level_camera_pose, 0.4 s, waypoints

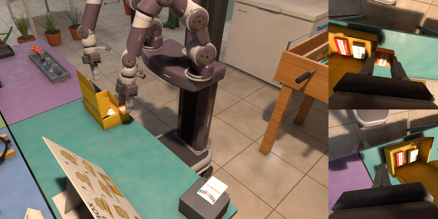R -329 650 1094, 15 94 -31, 58 -34 -75, 0. L -158 662 870, -14 98 -13, 63 -2 -78, 44. Base. Camera 765, 1 61 79, 100 -2 0
R418662524515594469558466425000 L460666468486598487563498422044 B500500500

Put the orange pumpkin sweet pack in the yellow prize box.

L435668492480597484561499421040
